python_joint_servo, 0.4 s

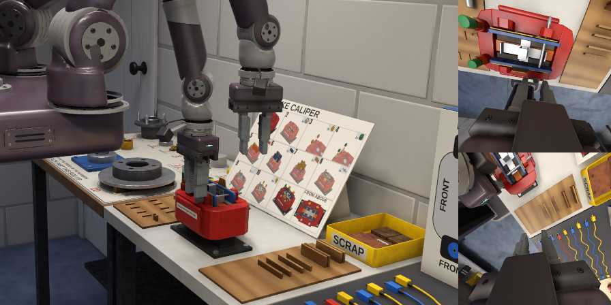R joints 0 15 31 108 0 26 -70, 394 -193 256, 1 0 -100, 94 -34 1, 28. L joints -38 43 26 96 1 15 37, 356 -42 131, 0 -1 -100, 0 -100 1, 28. Torso joints 850. Base. Camera -314 -1185 557, 53 81 -25, 84 -54 4
right.servo_j([0.009, 0.257, 0.537, 1.885, -0.004, 0.452, -1.225])
right.gripper.move(0.028)
left.servo_j([-0.660, 0.750, 0.454, 1.678, 0.015, 0.253, 0.649])
left.gripper.move(0.028)
torso.move(0.850)
base.move(0.000, 0.000, 0.000)

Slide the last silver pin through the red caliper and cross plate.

right.servo_j([0.008, 0.258, 0.537, 1.884, -0.005, 0.453, -1.225])
left.servo_j([-0.482, 0.588, 0.471, 1.820, 0.018, 0.260, 0.469])
